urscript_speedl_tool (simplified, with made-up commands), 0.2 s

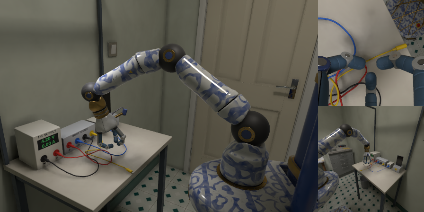R -159 475 846, 33 94 12, 7 10 -99, 20, tips 0 -18 133, 16 9 133, -16 9 133. Base. Camera 564, 2 33 94, 100 -5 0

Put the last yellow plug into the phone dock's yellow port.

speedl(in_tool([0.008, 0.065, 0.015, -0.76, 0.18, 0.34]), a=5)
rq_move(218)
set_thumb([0.000, 0.000, 0.000])
set_index([0.000, 0.000, 0.000])
set_middle([0.000, 0.000, 0.000])
set_base([0.000, 0.000, 0.00])
